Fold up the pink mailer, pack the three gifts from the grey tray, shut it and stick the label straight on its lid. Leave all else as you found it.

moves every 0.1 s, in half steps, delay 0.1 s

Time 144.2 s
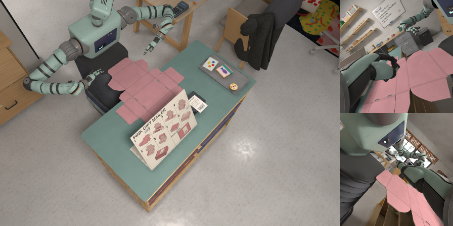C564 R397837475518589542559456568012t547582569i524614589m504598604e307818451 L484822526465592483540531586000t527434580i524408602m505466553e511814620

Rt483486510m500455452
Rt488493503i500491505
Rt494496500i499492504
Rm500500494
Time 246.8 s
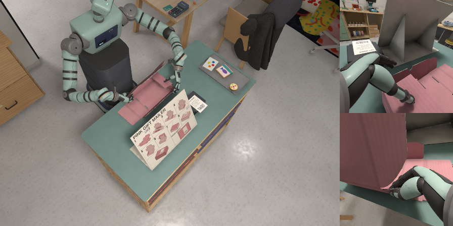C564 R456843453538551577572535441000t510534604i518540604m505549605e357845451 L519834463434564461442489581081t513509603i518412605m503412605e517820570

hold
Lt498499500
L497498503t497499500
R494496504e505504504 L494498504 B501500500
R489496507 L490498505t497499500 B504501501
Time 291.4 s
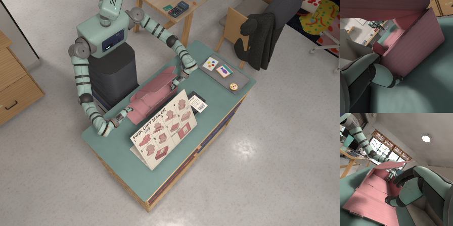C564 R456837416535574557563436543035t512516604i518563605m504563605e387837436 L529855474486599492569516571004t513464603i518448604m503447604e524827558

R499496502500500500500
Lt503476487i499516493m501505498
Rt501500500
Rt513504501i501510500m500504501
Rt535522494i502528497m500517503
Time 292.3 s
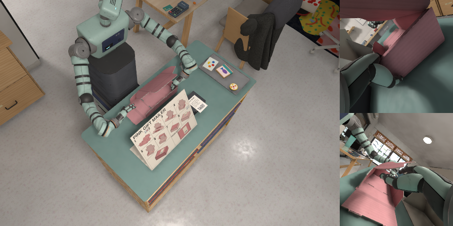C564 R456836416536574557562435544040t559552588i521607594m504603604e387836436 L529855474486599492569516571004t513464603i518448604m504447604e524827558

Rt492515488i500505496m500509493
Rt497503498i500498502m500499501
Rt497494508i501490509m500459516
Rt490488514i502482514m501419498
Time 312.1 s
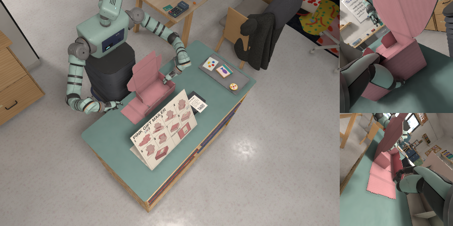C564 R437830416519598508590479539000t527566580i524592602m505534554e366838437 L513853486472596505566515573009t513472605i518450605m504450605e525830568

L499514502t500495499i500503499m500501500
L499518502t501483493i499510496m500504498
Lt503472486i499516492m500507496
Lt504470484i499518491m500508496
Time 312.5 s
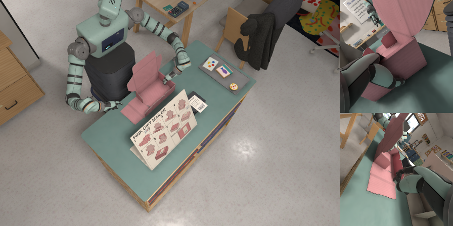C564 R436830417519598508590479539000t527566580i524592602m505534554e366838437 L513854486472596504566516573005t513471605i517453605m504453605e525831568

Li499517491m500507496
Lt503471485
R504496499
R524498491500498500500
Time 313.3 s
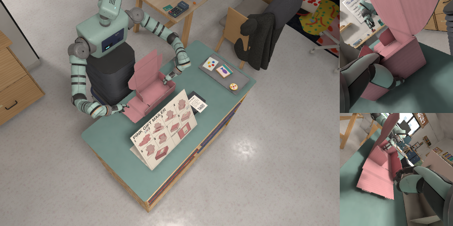C564 R449831411519598510587478543000t527566580i524592602m505534554e377836435 L513854486472596504566516573003t514469604i519454604m503453603e525831568

R615512458499492496500e621454503
R610524467498498499500e610454511
R598538484494502504500
R556546516492498506500
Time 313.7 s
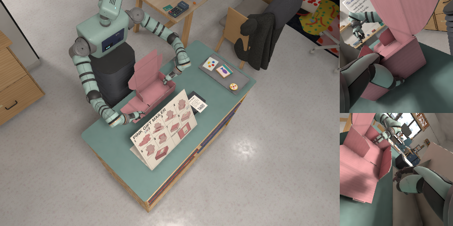C564 R474836403519597513585477547000t527566580i524592602m505534554e402827436 L513854486472596504566516573003t514469604i519454604m503453603e525831568

R510544546494494506500
R475526555496492505500
R460506556497490501500 L499512502
R470498564500486500500
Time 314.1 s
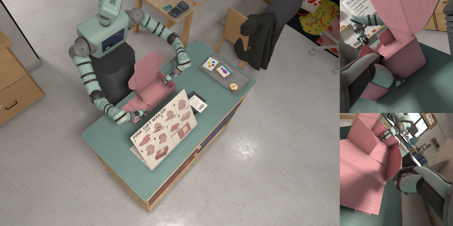C564 R474844412515599509584483552000t527566580i524592602m505534554e404833439 L513854486472596504566516573003t514469604i519454604m503453603e525831568

R489496570502484501500
R512496571i501501500e506522519
R531496565e523520525
R544498553500506500500i502502499
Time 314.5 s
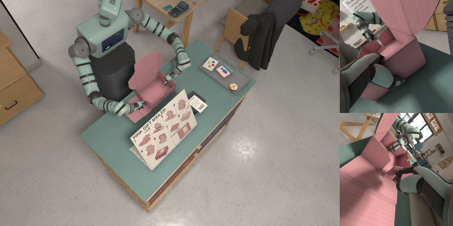C564 R474844427514599510579483558000t527566580i523591603m505534554e400840442 L513854486472596504566516573003t514469604i519454604m503453603e525831568

R548498539500514500500
R546498526500518500500
R541500516501520498500
R525498508
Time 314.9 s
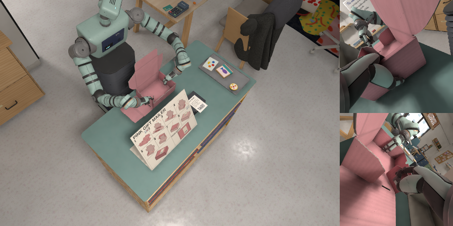C564 R484844435515599508585483550000t527566580i525591602m505534554e405843447 L513854486472596504566516573003t514469604i519454604m503453603e525831568

R505498504i500502499
R481496506508494490500
R461488510513488481500i499502499
R442472504509490486500e460516493
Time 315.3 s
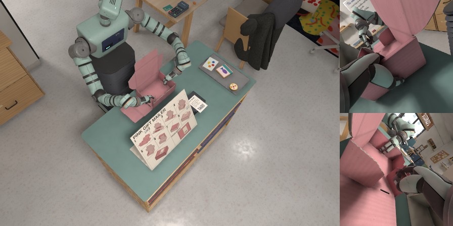C564 R483843436520597512584477549000t527566580i525593601m505534554e405845449 L513854486472596504566516573003t514469604i519454604m503453603e525831568

R427460490501500496500i499501500e451500477
R418462473497518508500i499500500e435490468
R415472457495534515500i500498501e425486466
R415488444496546518500e422492476
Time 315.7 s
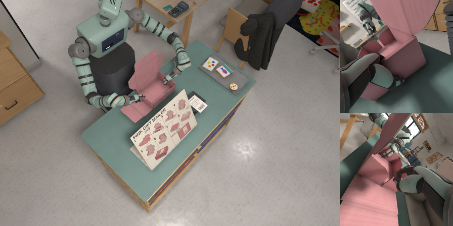C564 R467836433522597511587476542000t527566580i524594601m505534554e394846445 L513854486472596504566516573003t514469604i519454604m503453603e525831568

R417504439497554516500e423500489
R421518440497556514500e430510502
R427532446497558514500e439518513
R437548454500558513500e451530528
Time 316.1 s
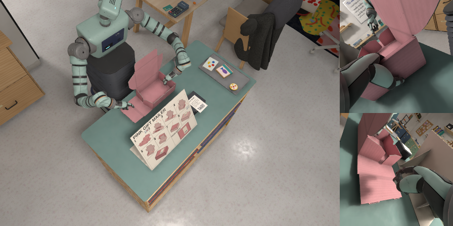C564 R449839419513599501599487504000t527566580i524592602m505534554e376846442 L513854486472596504566516573003t514469604i519454604m503453603e525831568

R448556461499556508500e464538539
R460552474500544506500e477536539 L499508502499500504500
R474538483501532504500 L501504504496500505500
R488520492499516502500 L501502504496500505500
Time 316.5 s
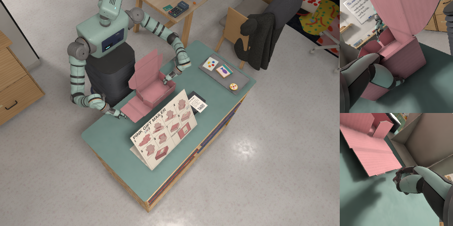C564 R438850411507600498594493467000t527566580i524592602m505534554e367854449 L513854486471596503566517573003t514469604i519454604m503453603e525831568

R496504499 L501498504496500505500
R499498502499500502500
hold
hold
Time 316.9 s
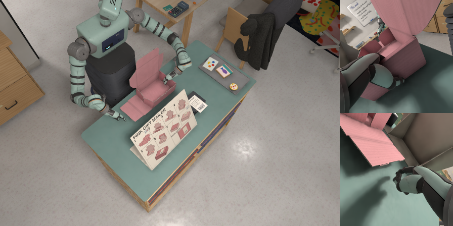C564 R437852410506600498593493463000t527566580i524592602m505534554e366855451 L514854486469595501566520573003t514469604i519453604m503453604e525832569

R501502504510500495500
R501506504520498492500
R503510503527498490500
R503512503530498487500
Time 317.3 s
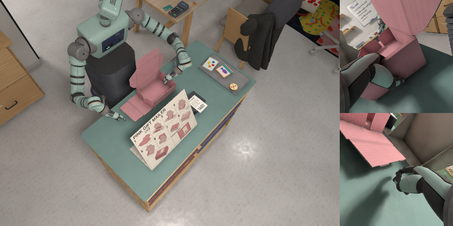C564 R438853411510599508593493463000t527566580i524592602m505534554e366855451 L514854486469595501566520573003t513469604i519453604m503453604e525832569

R505512504532498485500e511506504
R504512506532498487500e513506504
R508508509530498487500
R513504513530498487500
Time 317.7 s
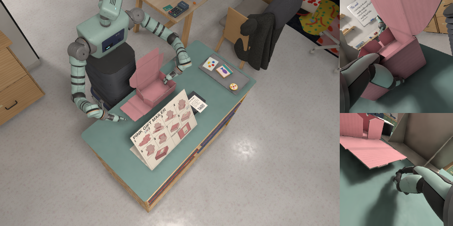C564 R439856413519593531593493463000t527566580i524592602m505534554e367856452 L514854486469595501566520573003t513469604i519453604m503453604e525832569

R514502515532498487500
R515502518532498487500
R513502517530498487500 L497498501503500499500
R512500515525498487500 L497498501506498494500
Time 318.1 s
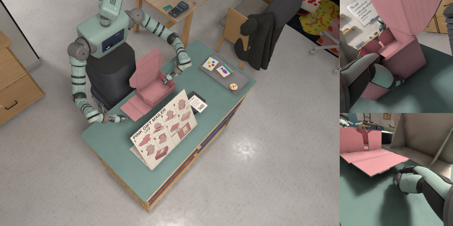C564 R443857416527580553593493463000t527566580i524592602m505534554e368856452 L513854486469595502566520573003t513469604i519453604m503453604e525832569

R511486512516496491500e517500499 L498498499512498489500
R511472510508492490500e520494492 L498498499517500487500
R510470508497484489500e520490485 L496498499521500482500
R509470503488478485500 L496498499522500480500
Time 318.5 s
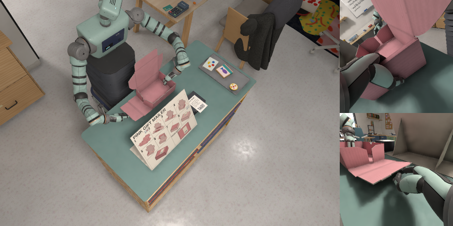C564 R445853419530572562594489467000t527566580i524592602m505534554e371856452 L513854486478597512567506574003t513469604i519454604m503453603e526829567

R509470499482476484500 L496498499521500482500
R511470499480474483500 L496498499518500483500
R514472503480474483500i500501500 L498498499515500486500
R517474506480474483500 L497496501509500491500
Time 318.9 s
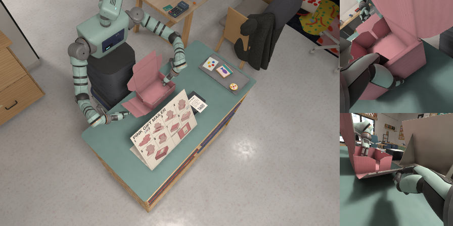C564 R448848418528576558596475487000t527566580i524591602m505534554e375853448 L513854486491596526566486574003t513470604i519454604m503453603e527823562

R521476507480474483500 L497498501506500494500
R521480507480474483500i502502499
R521482507481474481500
R522480505481474481500e541484491
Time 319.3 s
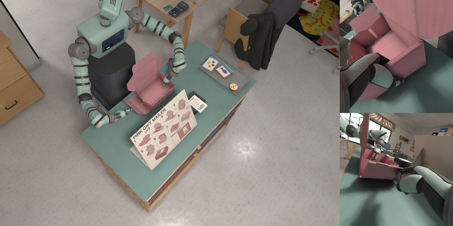C564 R452843419528581552592462511000t527566580i523591603m505534554e380850445 L513854486493596528566483574004t513469604i519454604m503452603e527821560

R522480505480474483500 Lt505472485m501509497
R520482504480474483500
R518482502480474483500i501502499
R518482502480474483500
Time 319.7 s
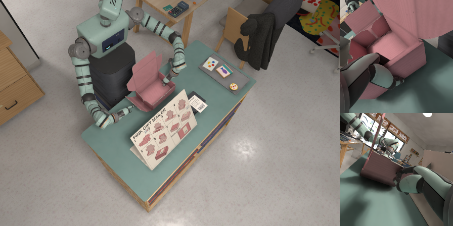C564 R457840419529584546581453534000t527566580i524592602m505534554e388846443 L513854486493596528566483574003t513469604i519454604m504452603e527821560

R516484501480474483500
R515486499482474484500
R515486499482476484500
R513486498484478486500
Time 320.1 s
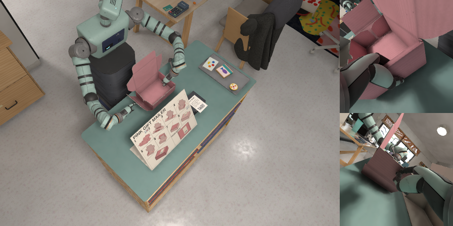C564 R461838419532586540566450556000t527566580i525592602m505534554e393840440 L513854486493596528566483574003t513469604i519453604m504452603e527821560

R506490500491486491500
hold
R497496501498500499500
hold
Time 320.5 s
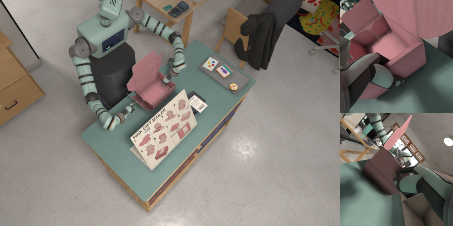C564 R462837418533586538558450564000t527566580i525592602m505534554e396837439 L513854486493596528566483574003t513469604i519453604m504452603e527821560

R499498504 L499500504
hold
Rt500499501i499500500
Rt499487513i498499501m500499510
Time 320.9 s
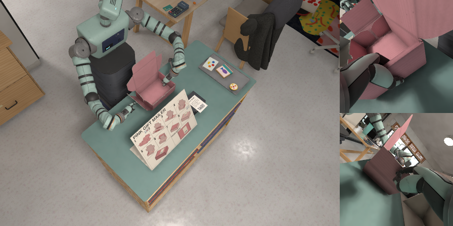C564 R462837418533587537558450565000t527566580i525592602m505534554e396837439 L513854486493596528566483574003t513469604i519453604m504452603e527821560

Rt495464525i496498502m500508534
Rt491442523i496497502m499535547
Rt488439511m500554538
Rt489456500i497499500m499547517
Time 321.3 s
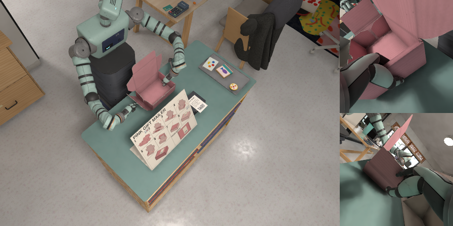C564 R462837418533587537558450565034t522523606i521589604m505551597e396837439 L513854486493596528566483574003t513469604i519453604m504452603e527821560

R499496502i497501500m499526502
Rm499510499
Rt499496499m500506499 Lt506472485
Rm500505499
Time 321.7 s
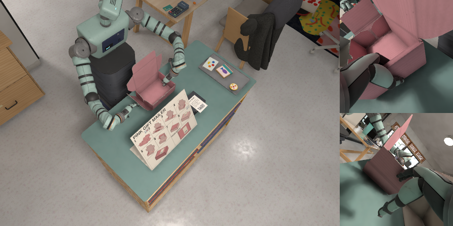C564 R462837418533587537558450565080t513491604i518589604m503587605e396837439 L513854486493596528566483574003t513469604i519453604m504452603e527821560

Rm500505499
hold
R501492511t500505501i500495501m500494500
R506484525500502500500t500511501i500489501m500487500e511510510
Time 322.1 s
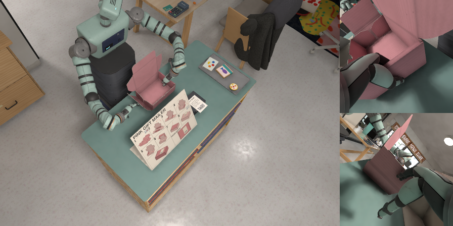C564 R462837418533587537558450565080t513490603i518589604m503591605e396837439 L513854486493596528566483574003t514469604i519453604m504452603e527821560

R510478539t500508501i500487501m500487500
R512474546499500502500t500506500i500495500m500495500
R515476549499500502500t500505500i500497500m500497500
R520478549t500503500
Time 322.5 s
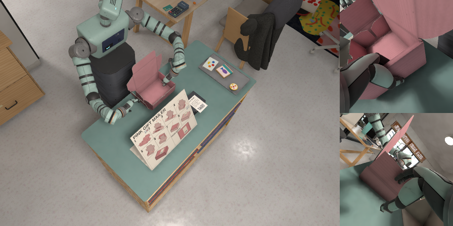C564 R465832427533587536559451564064t513500604i517577606m503577605e397840441 L513854486493596528566483574003t514469604i519453604m504452603e527821560

R523482546498500499500t500513501i500491500m500495500
R528490543497500501500t501523499i500485499m500492499e529510520
R531498540t500499500i500501500m500501500e535510522
R532502538m500505500e530510523
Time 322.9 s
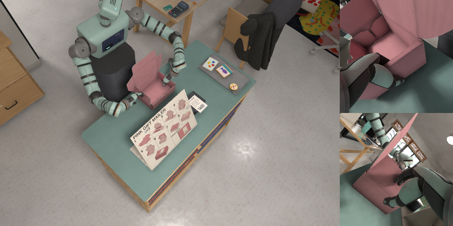C564 R470830436532588535560452565039t513516605i517566605m503570604e400843444 L513854486493596528566483574003t514469604i519453604m504452603e527821560

R530508535499500502500m500507501e528510522
R527514532
R526520530497500501500i500504500
R523524527i500504499m501503500 L497498501
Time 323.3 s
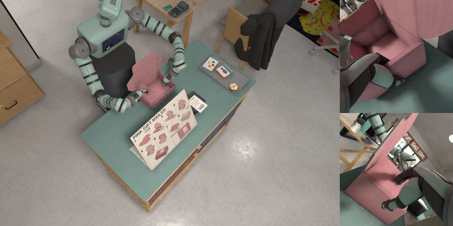C564 R477833443531588535560453565057t513504605i517572606m503575605e406845449 L513854486493596528566483574003t514469604i519453604m504452603e527821561

R518528523497500501500i500504499
R515528520i500501500
R508520513
R503508505
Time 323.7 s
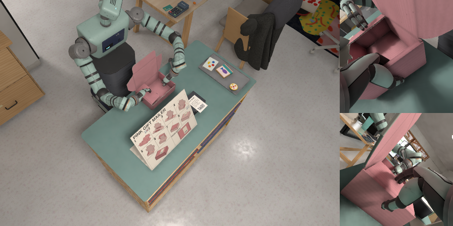C564 R481839448531589534560454565060t513503605i517576605m504577605e408849454 L513854486493596528566483574003t514469604i519453604m504452603e527821560

Ri500499500m499500501
Rm499499501
R499498502
R501502503497498508500t500503500i500495500m500496500 L499498502500500500500t503485494i498509496m500504498
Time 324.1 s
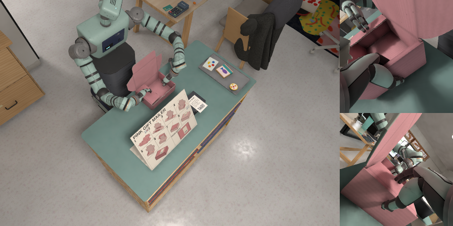C564 R481839448531589534560454566060t513503605i517575605m504578606e409849455 L513854486493596528566483574003t514469604i519453604m504452603e527821560

R501506503495494522500m500496500 L499496502494502506500t500501500i500501500m500501500
R501510503492494531500t500503500i500495500m500495500e513466475 L499494504490502511500i500499500m500499500
R501512503490494535500t500503500i500495500m500495500 L501490504487500513500t500501500i501498500m500498500
R499512504491494533500t500503500i500495500m500500499 L501490504485500512500t500500499i501498500m500497500
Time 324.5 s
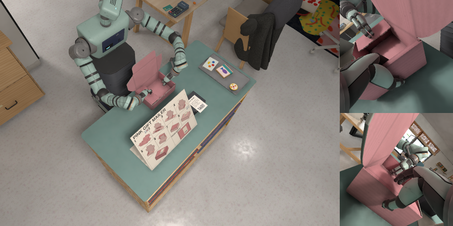C564 R481842448514594531564468570054t513506605i517571605m503574606e410845452 L513854486487597522567493574007t513472604i519452605m504451603e527823562

R497514503492496529500t500503500i500495500m500502500 L501490504485502514500t500502500i500497500m500497500
R495516503496498524500t500503500i501500500m500502500 L501486504487502513500t500510500i500490500m500491501
R494516500499498516500t500503500i500501500 L499478502491500508500t500514500i499483500m500485501e498508499
R494516500t500504500 L498464499t499514500m500485501
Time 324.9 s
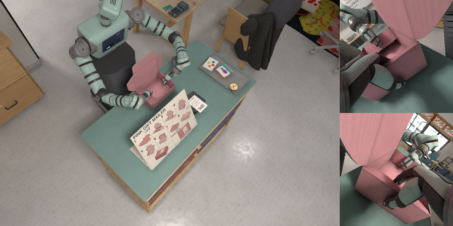C564 R480845448493596527567484573050t513509605i518568605m503575605e411839447 L514851486478597511567507574020t513477604i519445605m504444604e527826566

R492514499499500502500 L499448497498498499500m500491501
R492512499t500504500 L503434499495496496500i499497500
R492512499t500504500 L506422500493494496500
R492510499t500504500i500499500 L515424505493490496500
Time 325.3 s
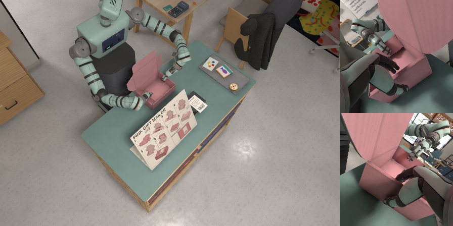C564 R479849448491596527567486573047t513513605i517570605m503575605e410839447 L514839486479597508566509575043t513488604i518433605m504433605e529822566

R492508499t499504500i500499500 L527432513493486496500
R494506498t499504500i500499500 L540446526496480494500
R494504498t500504500i500499500 L551460538498474493500
R492504497t500505499i500495500m500498500 L556472542498472493500
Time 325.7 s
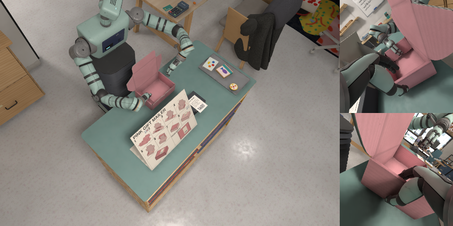C564 R478851447491596527567486573043t513518605i518571605m503575605e409841447 L522826489482598501556509582043t512489604i518433605m504433605e532814571

R493502496t502519494i500485499m500492499 L552480539498474493500
R493502496t503531487i500476496m500487498 L544484534500478494500
R493500496t503531485i499476494m500488498 L530488525501486496500
R492500497501500498500t503526487i499475492m500488498 L516492514501492498500
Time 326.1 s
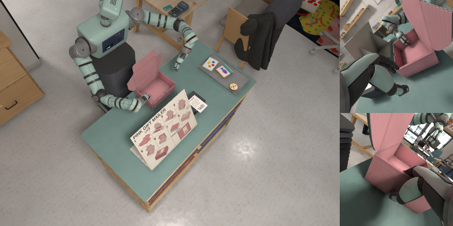C564 R477852446491596526567486573022t514531602i518564605m503566604e408841447 L533823497487599498540507591043t512489604i518433605m504433605e534811582

Rt503526488i499474492
R496500501503500499500t504526487i500474492m501490498
Rt504527486i500475492m501491498
Rt504526486i499477491m500492498
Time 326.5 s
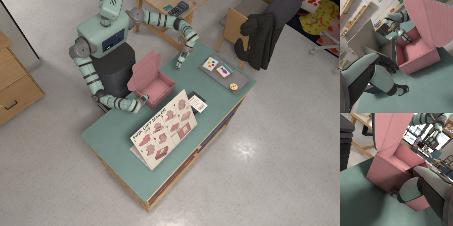C564 R477853446492596528567484572009t513535601i518556604m504559603e407842447 L535822498487599498538507592043t512489604i518433605m504433605e534810584

hold
Rt503522489i500482493
Rt503515493i502486495m500499500
Rt503515493
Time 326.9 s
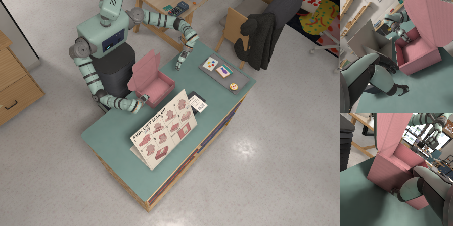C564 R477853446492596528567485573004t512538601i517554604m503555603e407842447 L535822498487599498538507592043t512489604i518433605m504433605e534810584

Ri499486495
Rt503516492i500485495m500496499
hold
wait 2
R496496501
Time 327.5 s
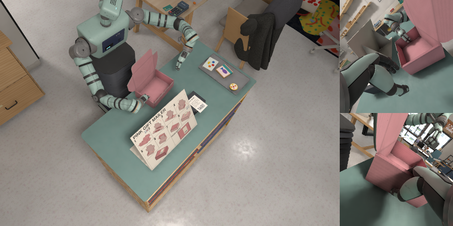C564 R477852446492596528567485573004t512537602i518553604m503556603e407842447 L535822498487599498538507592043t512489604i518433605m504433605e534810584

hold
hold
hold
R497504501t503512496i499488496m500498500
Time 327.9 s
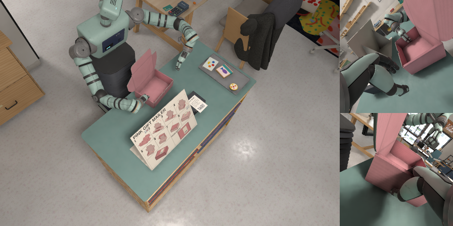C564 R476852446492596528567485573004t512537602i518553604m503556603e407842447 L535822498487599498538507592043t512489604i518433605m504433605e534810584

R497512501t503508498i499491497m500499500e511506512
R498518499t503507498i499492497 Le499510491
R498522499t502507498i499492498
R498524499t501510496i500493498
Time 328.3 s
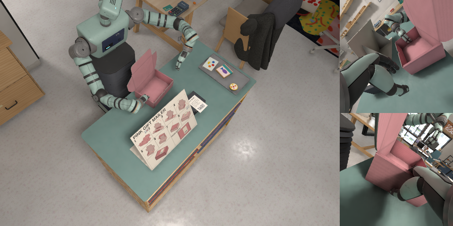C564 R477853446493596528567484572005t513536603i518553604m503556604e408843448 L534822498488599497539507592043t512489604i518433605m504433605e534811583

R498528499t501509496m501500500 L499498496
R496530501i500494498
R496532501t501507497
Ri499495499
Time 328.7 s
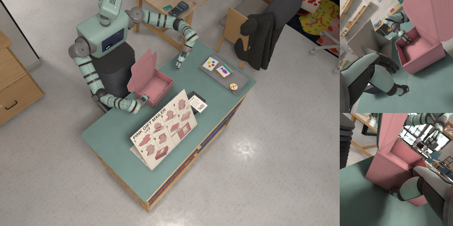C564 R477854446494596527567483573005t513536602i518553604m504556604e408843449 L534822498488599497539507592043t512489604i518433605m504433605e534811583

Rt500506498m499501500
hold
Ri500496499
hold
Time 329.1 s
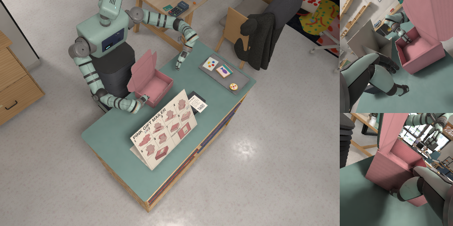C564 R477854446495596527567483573006t513536603i518553605m503557604e408844449 L534822498488599497538507592043t512489604i518433605m504433605e534811583

R496528501t501509497i500494498m500499500
R496516501t502517493i499489496m500496499
R496504501t502520490i499486495m500495499
R491502501t502520490 L496496494
